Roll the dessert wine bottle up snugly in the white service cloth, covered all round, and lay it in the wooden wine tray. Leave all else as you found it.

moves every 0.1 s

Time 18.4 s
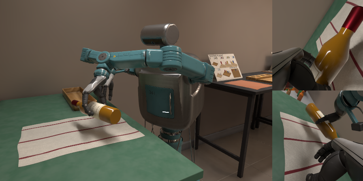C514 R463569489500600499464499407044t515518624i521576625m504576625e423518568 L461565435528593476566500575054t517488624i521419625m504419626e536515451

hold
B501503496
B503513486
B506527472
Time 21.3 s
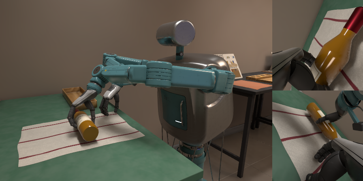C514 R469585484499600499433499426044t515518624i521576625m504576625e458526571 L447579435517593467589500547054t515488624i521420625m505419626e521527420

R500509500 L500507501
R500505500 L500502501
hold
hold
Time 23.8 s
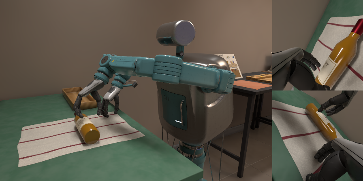C514 R469586484500600499433499426044t515517624i521576625m504577625e457528571 L457568435511595472592500539051t515486625i521421626m505419625e527521412

L553503498513512504500t500496500i500505500
L553506499514512504500t500495500i500504500m500502500
L552508500514512503500t501483497i499511498m500505499
L551510499513511503500t500499500i500501500m500501500
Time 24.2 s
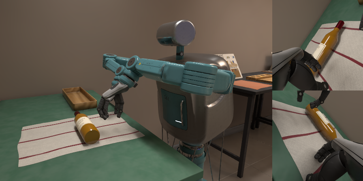C514 R469586484500600499433499426044t515517624i521576625m504577625e457528571 L479570435501600491598501521034t515475623i521430625m505424625e546524389

L544515500510509502500i500497500
R500503501 L534521503507507501500e532515481
L522526505504504500500e518515489
L514527505502501500500e507513496
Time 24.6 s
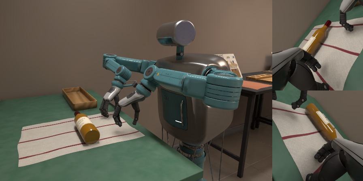C514 R469586484499600499433499426044t515518624i521576625m504577625e457528571 L492580437498600499599502513043t515482624i521424625m505423625e560531380

R500503500t501499500 L507522503e502511498
L503514502
L501511501
L500509500
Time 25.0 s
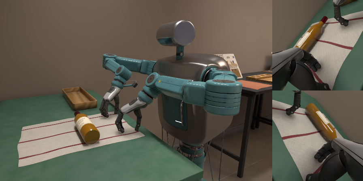C514 R469586484499600499433499426044t515517624i521576625m504577625e457528571 L494586437498600500599502513044t515482624i521424625m505423625e560535379

L500506500
hold
hold
R499503499t500502500i500498500m500497500 L499503499t501497500i500502500m499503500
R498503499t500505500i500496500m500495500 L497503499t501495500i500505500m499505500
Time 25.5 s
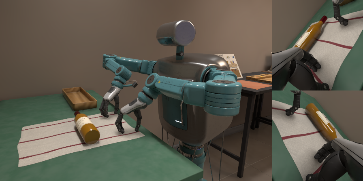C514 R468586484499600499433499426043t515517624i521575625m504575625e457528570 L494586437498600500599502513042t515482624i521425625m504425625e560536379

R498503498t500505500i500496500 L496503499m500505500
R498503498i500496500m500495500 L496503499t500495500i500505500m500505500
R497503497t500504500i500496500m500495500 L497503499t500495500i500505500m500505500
Rt500504500i500496500m500495500 L497503499m500505500
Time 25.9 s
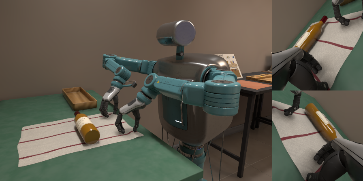C514 R468586483499600499433499426034t515520624i521570625m504569625e457528570 L492586437499600500599501513032t515478624i521432625m504431625e560536380

R497503498t500505500i500496500m500495500 L496503499t500495500i500505500m500505500
R497503498i500496500m500495500 L496503499t501495500i500505500m500505500
R498503497t500505500i500496500m500495500 L496503499t501495500i500505500m500505500
R498503497t500505500i500496500m500495500 L496503499t501495500i500505500m500506500
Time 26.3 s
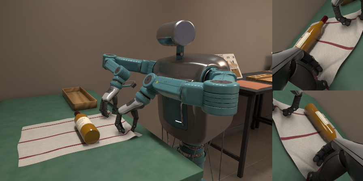C514 R467586482499600499433499426025t514524624i521565625m504563625e457528569 L491586437498600500599502513022t515474625i521437625m504437626e559536380

R497503498t501505500i500496500m500495500 L496503499t500495500i500505500m500506500
R497503498t501506500i500496500m500495500 L496503499t500494500i500505500m500506500
R497503498t501506500i500496500m500495500 L497503499t500494500i500505500m500506500
R498503497t500506500i500496500m500495500 L497503499t501494500i500505500m500506500
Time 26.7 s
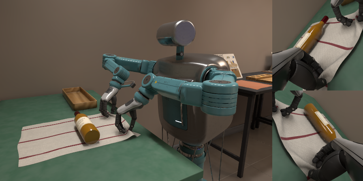C514 R466586481499600499433499426014t515529625i521560625m504557625e457528569 L490586437498600500599502513010t514469625i521443626m504445626e558536380

R498503497t500506500i500496500m500495500 L496503499t501494500i500505500m500506500
R497503498t500506500i500496500m500495500 L496503499t501494500i500506500m500506500
Rt501506500i500495500m500495500 Lt500494500i500506500m500506500
Rt500506500i500495500m500495500 Lt500494499i500506498
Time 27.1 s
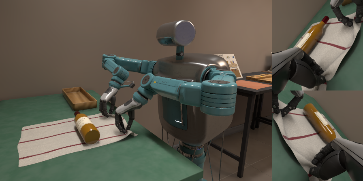C514 R465586481499600499433499426003t515535625i521555625m504550626e457528568 L489586437498600500599502513000t515463625i521449626m504452626e558536381

Rt500506500i500495500m500495500 Lt500493499m500503499
Rt500506500i500495500 Lt501493498i499505498m500503498
Rt500506499i500495499 Lt502480493i498512495m501507496
Rt500504499m500498499 Lt504470486i497520490m501510494
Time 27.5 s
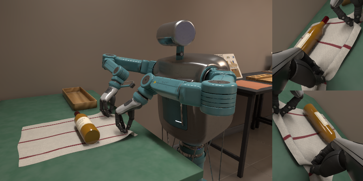C514 R465586481499600499433498426000t515538625i521551626m504548626e457528568 L489586437498600500599502513000t514463625i520451625m504453625e558536381

Rt501516495i499491497m500494497 Lt504466484i498522489m501511494
Rt503527489i498484493m501491495
Rt504534483i498479489m502488493
Rt504534483i497479489
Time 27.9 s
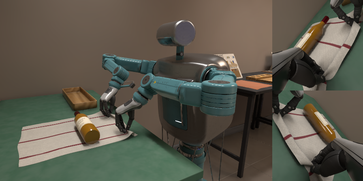C514 R465586481499600499433498426000t515540625i521550626m503547626e457528568 L489586437498600500599502513000t515462625i521451625m506452626e558536381

Lt504467484
R498501500 L499501499
R495495498 L495495497
R491488495 L491488495
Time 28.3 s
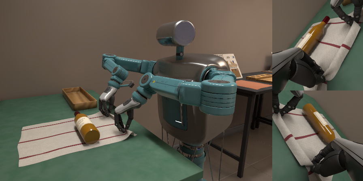C514 R464585480499600499433499426000t515540625i522551626m502547626e457527568 L487585436498600500599502513000t515462625i521451625m506452626e558535381

R490483494m503490494 L489483494
R490482494 L489483494
R490485495 L490484495
R492488496e502491497 L492488496
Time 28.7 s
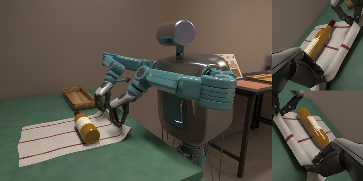C514 R459578478499600499433499426000t515540625i522551626m503547626e457524568 L483578434498600500599502513000t515462625i521451625m506452626e557532381

R496493497 L495494498
R499498499 L498498499
hold
hold
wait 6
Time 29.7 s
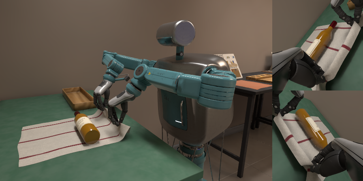C514 R459577477499600499433499426000t515540625i522551626m503547626e458522567 L482577433498600500599502513000t515462625i521451625m506452626e556531381

hold
hold
hold
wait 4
R493492496 L494493497e499494501
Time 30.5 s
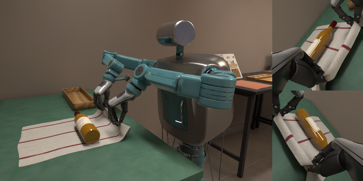C514 R459577477499600499433499426000t515540625i522551626m503547626e458522567 L482577433498600500599502513000t515462625i521451625m506452626e556531381

R485483492 L487485493e497489503
R477478488 L480479489
R472477485 L474477486
R468479483 L470480484
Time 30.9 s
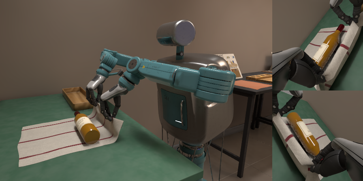C514 R450568473499600499433499426000t515540625i522551626m503547626e458519564 L474568429498600500599502513000t515462625i521451625m506452626e554527383

R465484481501500500500 L468484483500500499500m499512493
R464491481 L467489482
R465498481500500500500 L466495482500499500500
R467507482 L467503483e483501512
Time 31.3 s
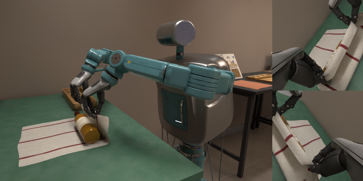C514 R434564465500600500433500426000t515540625i522551626m503547626e457519556 L459563421500600500599500513000t515462625i521451625m503453626e547526388

R470514484 L470510484
R477519488 L475515486
R484521492 L481519490
R489520495 L488518494
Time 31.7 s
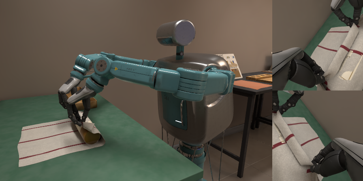C514 R424571459500600500433500426000t515540625i522551626m503547626e456524549 L448569415500600500599500514000t514462625i521451625m503453626e540529393

R493517496 L493517496
R496511498 L497510498
L499504499
hold
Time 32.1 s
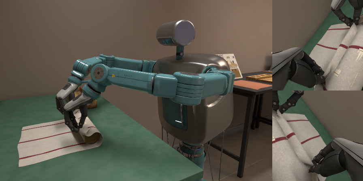C514 R422576458500600500433500426000t515540625i522551626m503547626e456527547 L446574414500600500599500514000t514462625i521451625m503453626e539532393

hold
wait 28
Rt503529487i497483492
Rt507533484i498487494m502491495
Rt521536482i500518503m500511504
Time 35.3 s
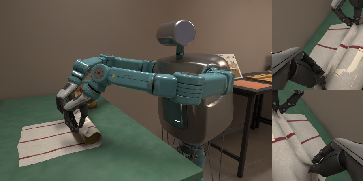C514 R422576458500600500433500426000t516541625i523551626m503547626e456527547 L446574414499600500599501514000t514462625i521451625m503453626e539532393

Rt533542475i504553498m499548507
Rt538544467i504578477m498585494
Rt524535464i502565471m501587477
Rt509526468m503556474
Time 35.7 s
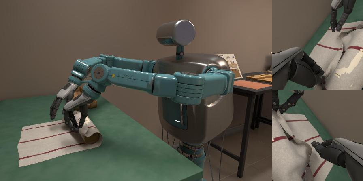C514 R422576458500600500433500426023t557588593i527628612m501625624e456527547 L446574414499600500599501514000t514462625i521451625m503453626e539532393

Rt502515479m503522484
Rt496507492i500506493m502509492
Rt497503498i500504496m500507493
Rt497501501
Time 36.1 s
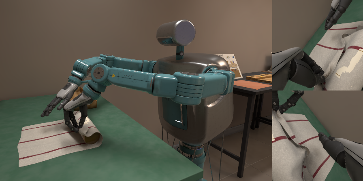C514 R422576458500600500433500426028t557604573i527642598m504652605e456527547 L446574414499600500599501514000t514462625i521451625m503453626e539532393

hold
Rm500500499
R503499500500501500500 Lt504471487i497519491m502508495
R508497500499503502500m501500500 Lt502487494i499503497m501495498
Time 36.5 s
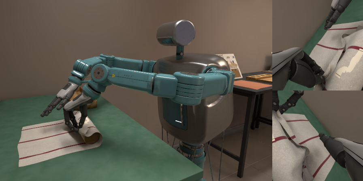C514 R422576458500600500432500427028t555604574i527643597m504651606e456526547 L446574414499600500599501514000t515462625i522451625m504453626e539532393

R514494500498506504500m500499500 Lt501510500i500483501m500483501
R520491501497509506500m500503496e502487505 Lt500520500i500475500m499472502
R525490501496511507500m500504495 L500495500t501523500i499476499m499479500
R530492501495512508500 L500484500t500513500i500487499
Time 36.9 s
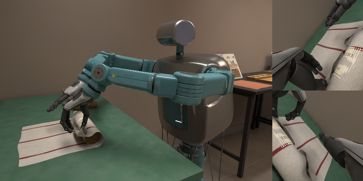C514 R430572458491599496424490436027t555604574i527643597m504649607e457522550 L446573414499600500599501514032t515476624i521429625m504428627e539531393

R534496501496512508500 L502476499500502500500t500506500i500496500
R537500500496512507500 L505472497500506500500t500501501m500499500
R540503500496512507500m500499500 L508474493500510500500t500499500
R542506501496512508500 L512480490500514500500t500499500
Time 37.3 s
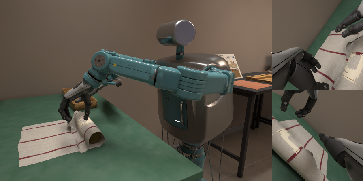C514 R446571458478597492416477452028t555604574i527643597m504650606e458520545 L448562413499600500600501505041t515482625i521425625m504426625e541527392

R543508501496512508500m500503496 L514485488500517500500e513496490
R544509500496513507500e511499457 L515489487500518499500
R543509500496512507500e518492452 L515491487500518499500
R541508500496511507500e524487451 L515493488500518500500
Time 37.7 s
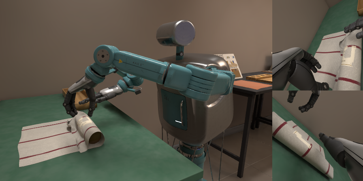C514 R464575458465593490412463470028t555604574i527643597m504650607e462518528 L455557408500600500598500479041t515481624i521425625m504426625e546527388

R535507500497510506500m500504495e526486456 L513493490500516500500
R525506500499508504500e524487466 L510495492500512500500
R515504500500505502500e516490480 L505497495500507500500
R507502500500502501500m500499500e507497491
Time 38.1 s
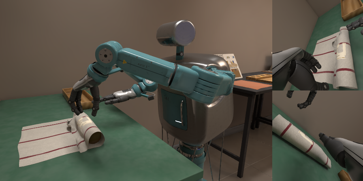C514 R475577458457590491412456481028t555604574i527643597m504650606e472513513 L459554404499600500592501461041t515481624i521425625m504426625e548528387

Rm500503496e502498498
L500500500500500500500
hold
hold
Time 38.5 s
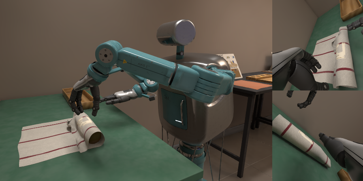C514 R476577459457590491412456482028t555604574i527643597m504650606e472512512 L459554404499600500592501461041t515481624i521425625m504426625e548527387

hold
B500499501
Rm500499500 B503494509
Rm500503496 B510484524
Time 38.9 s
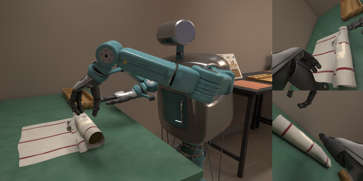C514 R476577458457590491412456480027t555604574i527643597m504649607e471513512 L460554403499600500592501462041t515481624i521425625m504426625e549528387

Rm500504495 B517474541
B522466554
B525463560
B524464558
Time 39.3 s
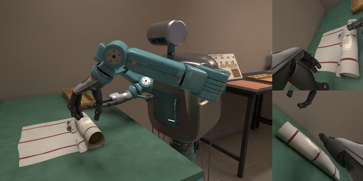C514 R470577449459590484416456467028t555604574i527643597m504650606e458513502 L463554392499600500597501477041t515481624i521425625m504426625e554528390

B520469550
B514477536
Rm500499500 B507488519
Rm500503496
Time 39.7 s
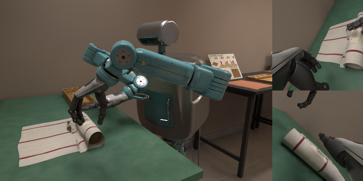C514 R467577442461590479421456458027t555604574i527643597m504649607e449513493 L467554385500600500599500488041t515481624i521425625m504426625e558528393

Rm500504495
hold
hold
hold
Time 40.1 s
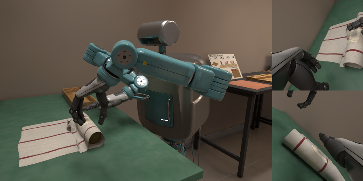C514 R468577442461590479421456458028t555604574i527643597m504650606e450513493 L467554385500600500599500488041t515481624i521425625m504426625e558528393

Rm500499500
Rm500503496
Rm500504495
hold
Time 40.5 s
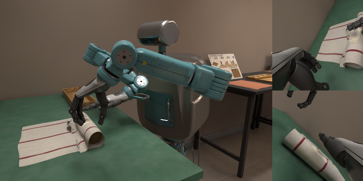C514 R468577442461590479421456458028t555604574i527643597m504650607e450513493 L467554385500600500599500488041t515481624i521425625m504426625e558528393

hold
R500511502e503501497
R499522504500499500500e503506495
R498525503m500499500e501513494
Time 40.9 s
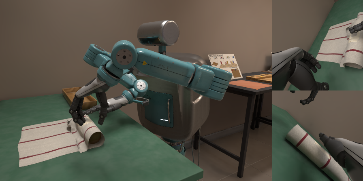C514 R468583443461590479421456457028t555604574i527643597m504650606e451514492 L467554385500600500599500488041t515481624i521425625m504426625e558527393

R497523500m500503496e497519495
R494521497e496518497
R489517494m500505494e493512501
R479511489m500500499e489504507
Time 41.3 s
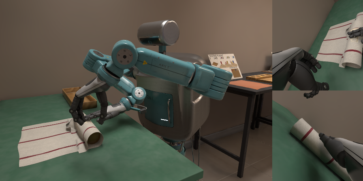C514 R464590441460589478422454458032t555604574i527646594m504656600e449520490 L468554385499600500599501488041t515481624i521425625m504426625e558527393

R469508484m500496504
R463505481i500497503m500496504
R462503480m500496504
R462502480m500499499
